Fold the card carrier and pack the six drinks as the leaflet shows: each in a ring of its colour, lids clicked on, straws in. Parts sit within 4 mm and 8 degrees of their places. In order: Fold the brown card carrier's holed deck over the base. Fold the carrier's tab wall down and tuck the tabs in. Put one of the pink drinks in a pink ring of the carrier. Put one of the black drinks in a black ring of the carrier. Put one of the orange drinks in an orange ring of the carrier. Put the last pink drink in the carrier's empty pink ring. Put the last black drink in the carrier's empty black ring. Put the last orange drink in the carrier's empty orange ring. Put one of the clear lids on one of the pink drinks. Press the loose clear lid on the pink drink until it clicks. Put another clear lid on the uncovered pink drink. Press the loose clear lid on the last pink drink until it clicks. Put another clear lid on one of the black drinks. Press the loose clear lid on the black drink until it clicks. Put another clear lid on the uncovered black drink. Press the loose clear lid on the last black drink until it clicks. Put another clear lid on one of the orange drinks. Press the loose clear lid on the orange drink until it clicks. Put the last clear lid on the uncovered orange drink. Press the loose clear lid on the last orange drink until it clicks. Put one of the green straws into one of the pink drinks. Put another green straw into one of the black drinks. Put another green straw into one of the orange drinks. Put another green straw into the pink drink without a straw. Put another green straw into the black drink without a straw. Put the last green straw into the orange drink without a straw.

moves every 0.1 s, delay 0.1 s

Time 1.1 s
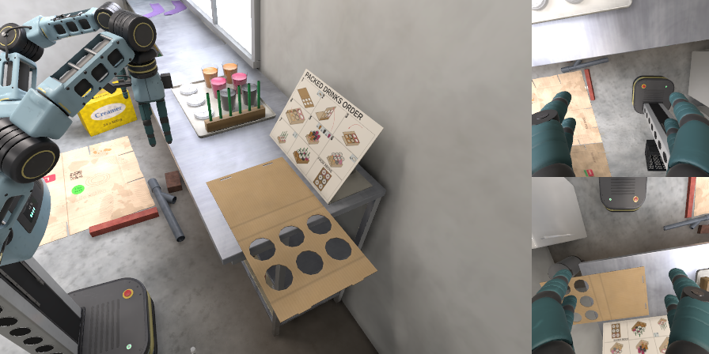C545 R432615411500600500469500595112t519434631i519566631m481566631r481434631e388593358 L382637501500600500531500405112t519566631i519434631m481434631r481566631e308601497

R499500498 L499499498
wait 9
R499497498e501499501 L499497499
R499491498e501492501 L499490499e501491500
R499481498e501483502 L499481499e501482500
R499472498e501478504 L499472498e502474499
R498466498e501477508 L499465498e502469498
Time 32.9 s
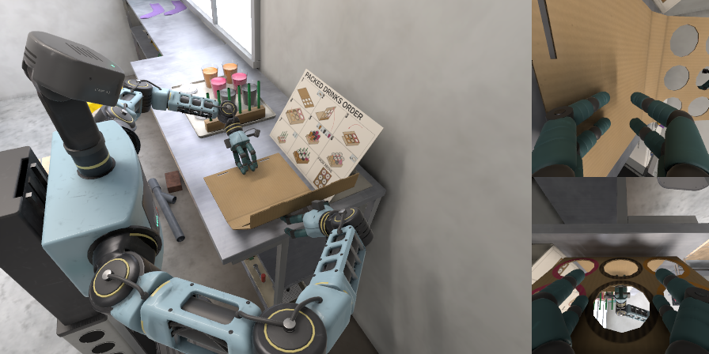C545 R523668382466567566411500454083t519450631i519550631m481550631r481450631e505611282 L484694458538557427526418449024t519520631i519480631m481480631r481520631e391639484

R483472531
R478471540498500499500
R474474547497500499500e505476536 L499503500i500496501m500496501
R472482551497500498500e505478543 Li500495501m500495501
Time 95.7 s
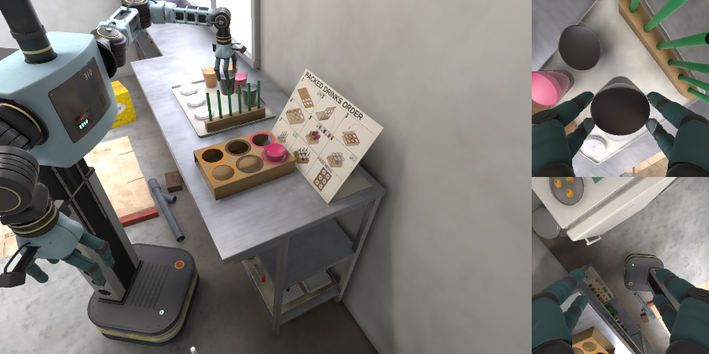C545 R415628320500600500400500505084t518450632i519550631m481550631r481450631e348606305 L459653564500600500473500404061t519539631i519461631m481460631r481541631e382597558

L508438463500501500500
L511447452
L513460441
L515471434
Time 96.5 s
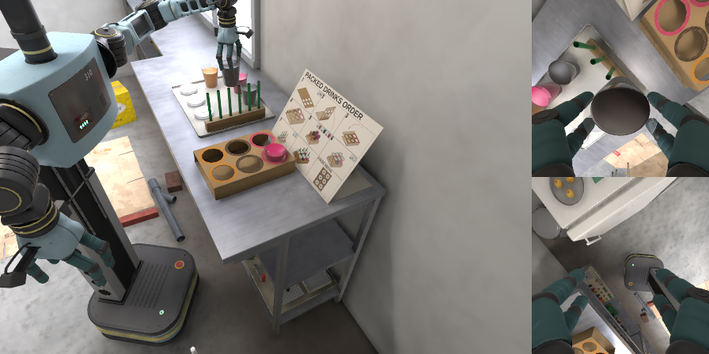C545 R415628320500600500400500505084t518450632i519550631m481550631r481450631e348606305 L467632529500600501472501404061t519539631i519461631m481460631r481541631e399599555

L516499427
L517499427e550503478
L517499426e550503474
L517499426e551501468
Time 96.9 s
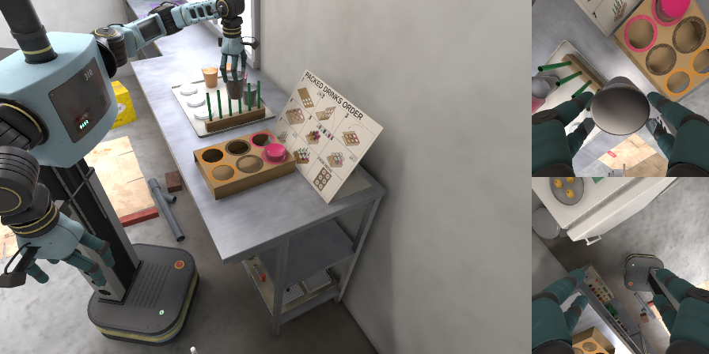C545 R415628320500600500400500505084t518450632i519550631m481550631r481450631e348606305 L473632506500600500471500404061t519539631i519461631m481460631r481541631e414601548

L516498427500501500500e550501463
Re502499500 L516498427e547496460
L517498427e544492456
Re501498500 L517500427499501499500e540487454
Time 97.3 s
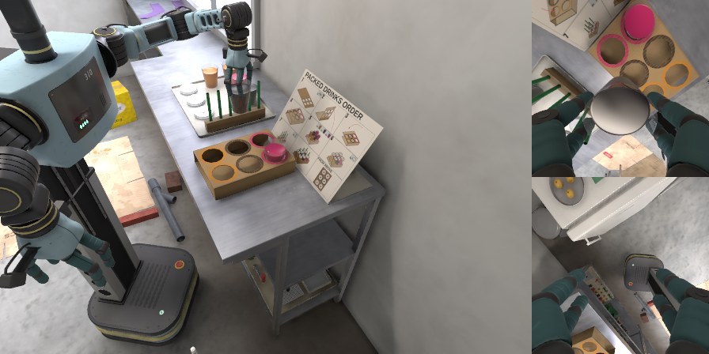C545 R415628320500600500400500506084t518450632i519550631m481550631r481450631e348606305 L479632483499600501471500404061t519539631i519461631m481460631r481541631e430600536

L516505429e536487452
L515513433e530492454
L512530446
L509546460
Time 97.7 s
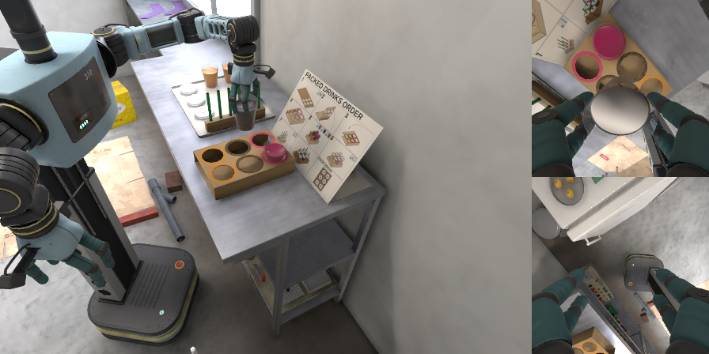C545 R415628320500600500400500505084t518450632i519550631m481550631r481450631e348606305 L484636461499600501470500405061t519539631i519461631m481460631r481541631e440597522

L505559477
L502562490
L500554498
L499542502
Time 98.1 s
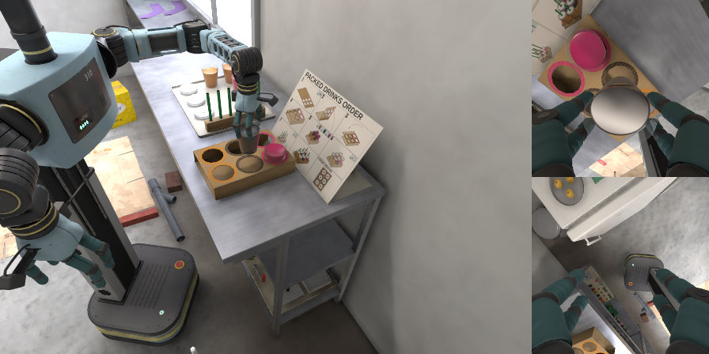C545 R415628320500600501400500505084t518450632i519550631m481550631r481450631e348606305 L486654455500600500470500405061t519539631i519461631m481460631r481541631e442604518

L499525502
hold
L499504501
hold
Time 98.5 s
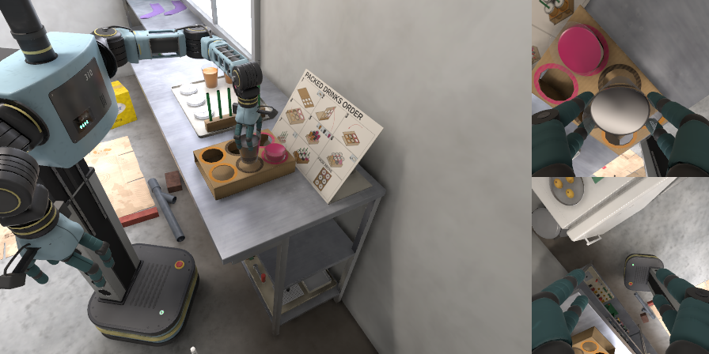C545 R415628320500600501400500505084t518450632i519550631m481550631r481450631e348606305 L486660455500600500470500405061t519539631i519461631m481460631r481541631e442607518

hold
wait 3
L499498502
L499498503
hold
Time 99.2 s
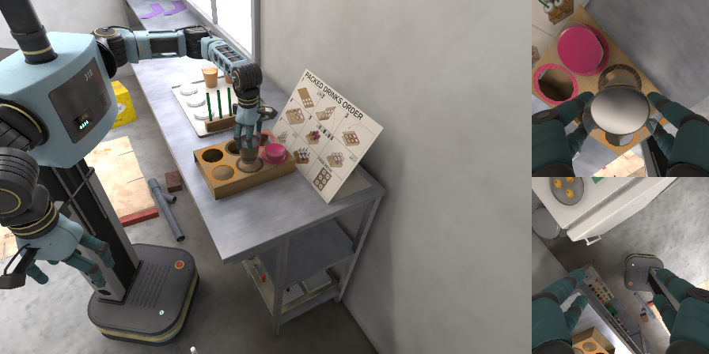C545 R415628320500600501400500505084t518450632i519550631m481550631r481450631e348606305 L486661456500600500470500405061t519539631i519461631m481460631r481541631e441607519

hold
hold
hold
L498506500
L498515499
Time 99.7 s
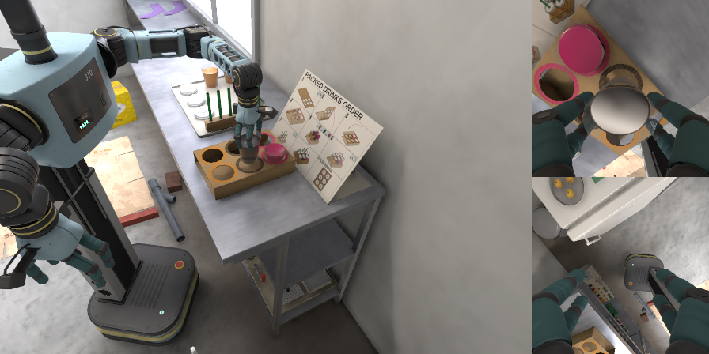C545 R415628320500600501400500505084t518450632i519550631m481550631r481450631e348606305 L486661456500600500470500405061t519539631i519461631m481460631r481541631e441607519

L498526499
L499533500
L499536501
L499535501
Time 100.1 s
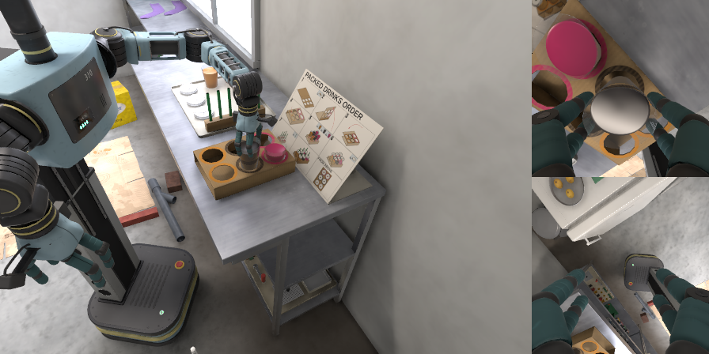C545 R415628320500600501400500505084t518450632i519550631m481550631r481450631e348606305 L486670455500600500470500405061t519539631i519461631m481460631r481541631e441611518

L499530501
L498522501
L498513501
L499506501
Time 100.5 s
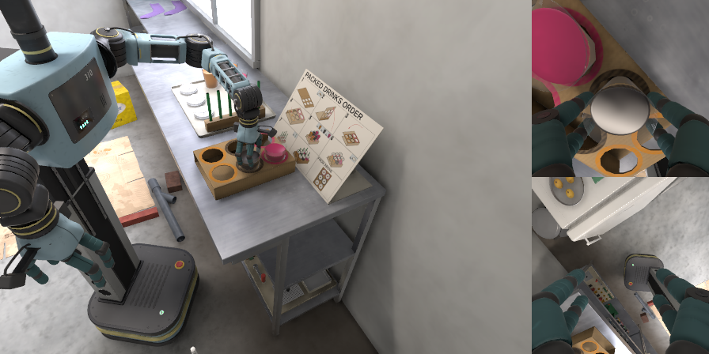C545 R415628320500600501400500505084t518450632i519550631m481550631r481450631e348606305 L486679455500600500470500405061t519539631i519461631m481460631r481541631e441614517

hold
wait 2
L499500501t500496500i500506500m500506500r500494500
L499498501t500501500i500501500m500501500r500501500
L499490501t500502500i500498500m500498500r500502500
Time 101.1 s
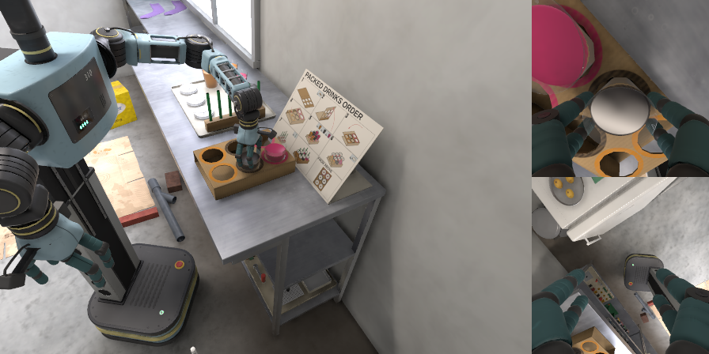C545 R415628320500600501400500505084t518450632i519550631m481550631r481450631e348606305 L486679455500600500470500405063t519539631i519461631m481459631r481542631e441614517

L499478501t500504500i500496500m500496500r500504500
L499460503500499500500t500511500i500489500m500489500r500510500
L497446506t500517500i500482500m500483500r500516500
L495439516501497499500t499513500i500485499m500488500r500512500
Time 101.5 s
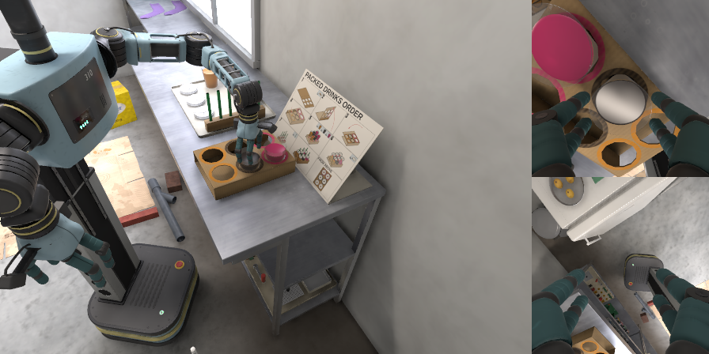C545 R415628320500600501400500505084t518450632i519550631m481550631r481450631e348606305 L486670456500600500470500404083t519550631i519451632m481450631r481551631e441611519

L494438526501496498500t499506500i500493500m500495500r500505500
L491446542501493496500t499500500
L489457555501491495500i500501500
L487472565501489495500t500499500i500501500r500499500
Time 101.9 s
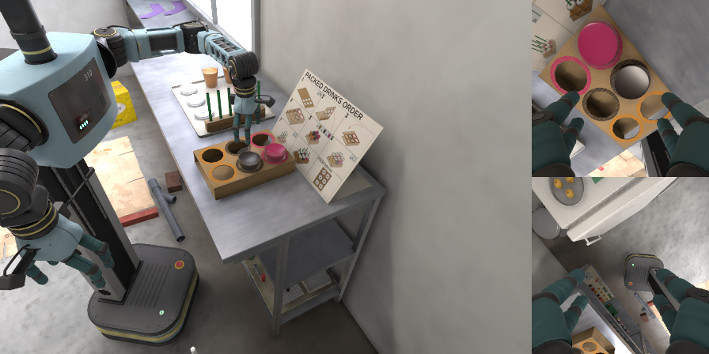C545 R415628320500600501400500505084t518450632i519550631m481550631r481450631e348606305 L484652466504600501476502403096t518556631i519444631m481444631r481556631e436604528

L486484571502488495500
L485492574502488495500
L485497575502488494500
L484499575502487494500
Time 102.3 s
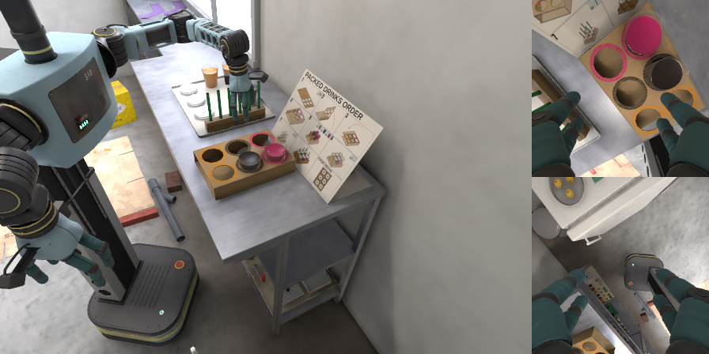C545 R415628320500600501400500505084t518450632i519550631m481550631r481450631e348606305 L480648488510599503489504401095t518555631i519445631m481445631r481555631e422602543

L484500574502487494500
L484500574502487494500
L485500574502488494500
L484500574502488494500
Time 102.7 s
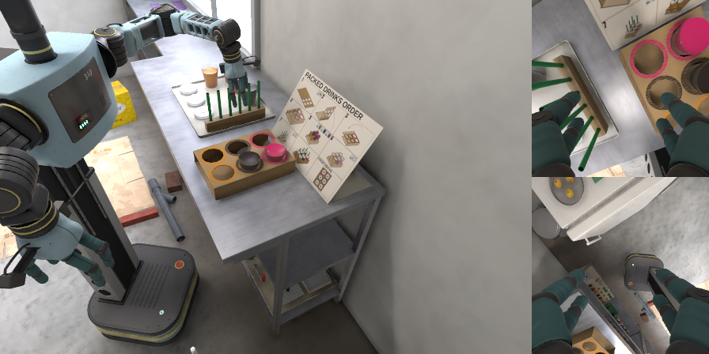C545 R415628320500600501400500505084t518450632i519550631m481550631r481450631e348606305 L476648512517598506503505400095t518555631i519445631m481445631r481555631e405601553

L485499574502488494500
L485499574502487493500
L485499574502487493500e453496508
L485499574503487493500e457497504
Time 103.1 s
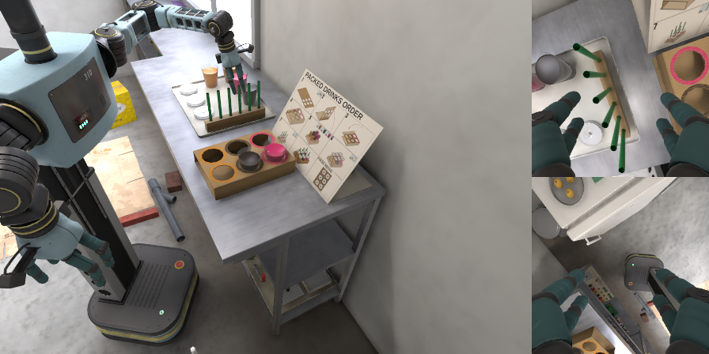C545 R415628320500600501400500505084t518450632i519550631m481550631r481450631e348606305 L472648535522597510517506402095t518555631i519445631m481445631r481555631e388599557

L484500573502488494500e461500502
L484500573502488494500
L484500573502488494500
L485500573502487493500
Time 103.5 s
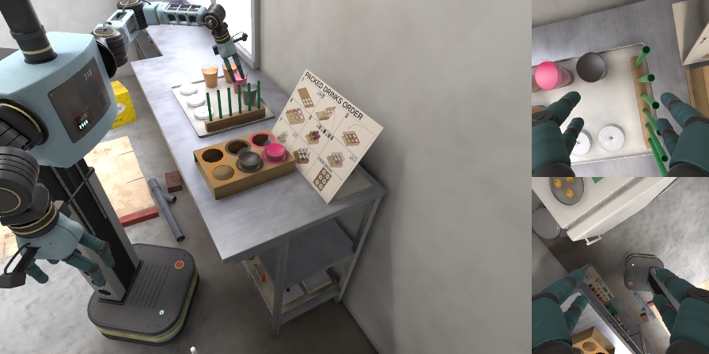C545 R415628320500600501400500505084t518450632i519550631m481550631r481450631e348606305 L467648558527595514530506405095t518555631i519445631m481445631r481555631e376599558

L485500573502487493500
L485499573502487493500e482500498
L485499573503488493500e488504499
L485499573503488493500
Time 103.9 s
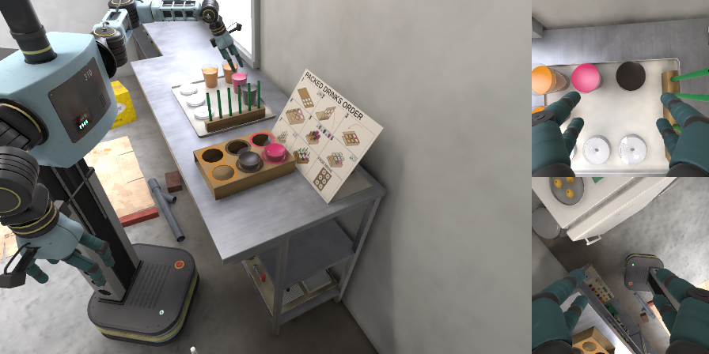C545 R415628320500600501400500505084t518450632i519550631m481550631r481450631e348606305 L463648581532593520543505410095t518555631i519445631m481445631r481555631e370598557

L485500573503488493500
L485500573502487493500
L485500573502487493500
L485505572502487494500
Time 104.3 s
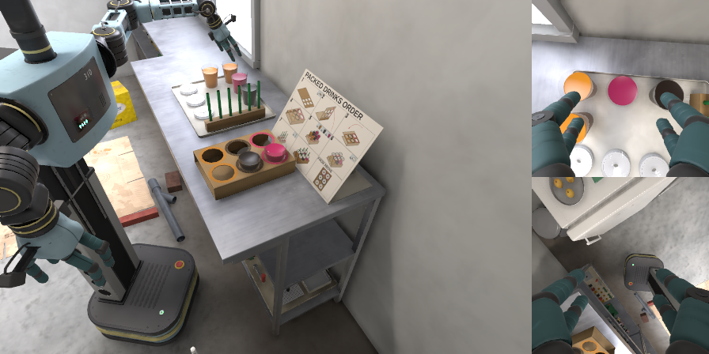C545 R415628320500600501400500505084t518450632i519550631m481550631r481450631e348606305 L459648604535590526555502417095t518555631i519445631m481445631r481555631e371599557

L487512569503488494500
L489526557503490495500
L492538544502492496500
L494540527502495497500e517508500
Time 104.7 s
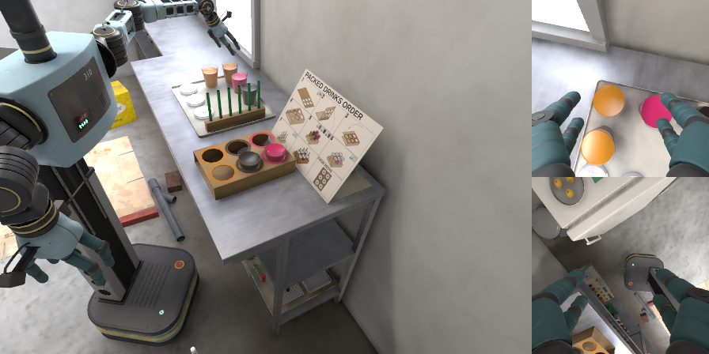C545 R415628320500600500400500505084t518450632i519550631m481550631r481450631e348606305 L455655624537588531564500423095t518555631i519445631m481445631r481555631e377600558

L497534514e511508500
L498522505
L499511501
hold
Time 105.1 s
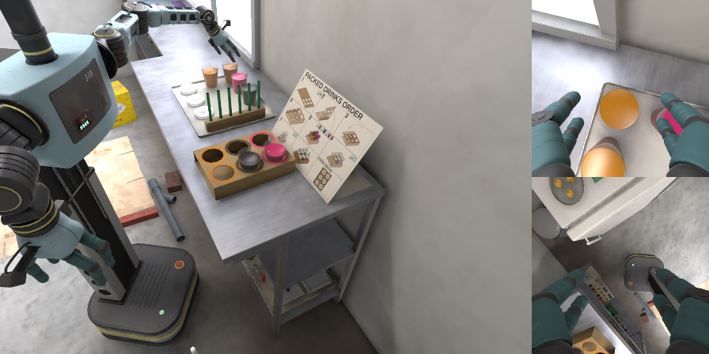C545 R415628320500600500400500506084t518450632i519550631m481550631r481450631e348607305 L455664628538587533566500425095t518555631i519445631m481445631r481555631e379602558

hold
hold
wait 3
L500499497
hold
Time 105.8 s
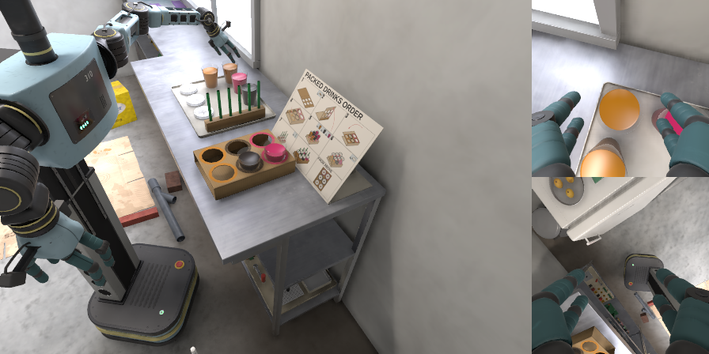C545 R415628320500600500400500505084t518450632i519550631m481550631r481450631e348607305 L455664628537587533566500425095t518555631i519445631m481445631r481555631e380602558

hold
hold
hold
L499507501t500494500i500505500m500504500r500496500
L499516503
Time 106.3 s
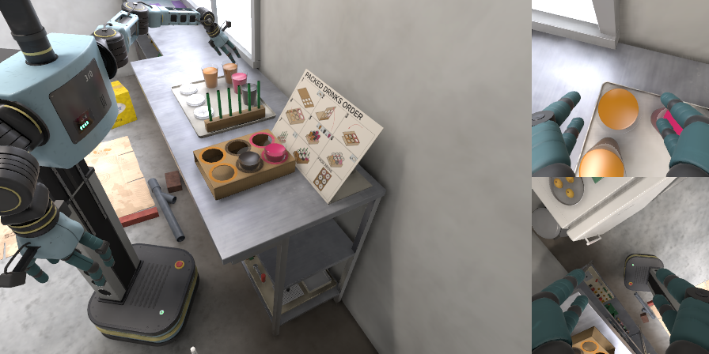C545 R415628320500600500400500505084t518450632i519550631m481550631r481450631e348607305 L455665627537587533566500425093t518554631i519445631m481445631r481555631e380602558

L499528503m500504500r500496500
L499535502t500494500i500505500m500504500r500496500
L499534501t500494500i500505500m500504500r500495500
L499528500t500494500m500504500
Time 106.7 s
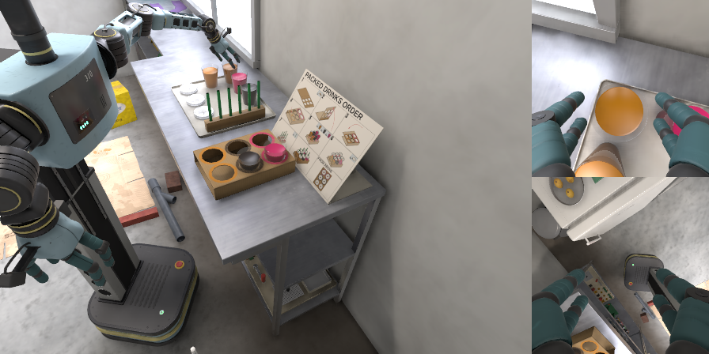C545 R415628320500600500400500505084t518450632i519550631m481550631r481450631e348607305 L455675628538587533566500425079t518546631i519451631m481450631r481550631e384603558

L499518499t500495500i500505500m500504500r500495500
Lt500494500i500505500m500504500r500495500
L499503499500501500500t500495500i500505500m500504500r500495500
Lt500499500i500500499m500504500r500495500
